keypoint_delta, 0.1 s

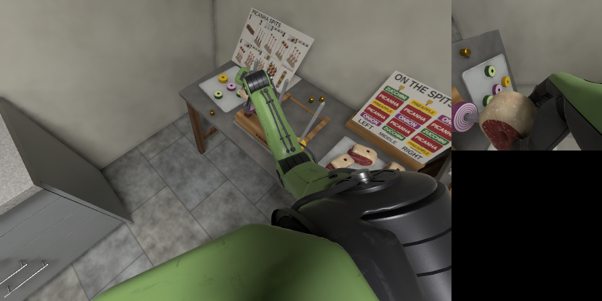R 106 569 631, 49 72 50, -72 1 70, 48, tips 15 14 124, 21 77 126, 4 77 125, -12 74 121. Base. Camera 833, 0 87 50, 100 0 0

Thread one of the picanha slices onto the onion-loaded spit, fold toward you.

R501532498488500514508500492t498513498i500494499m500495499r501499500
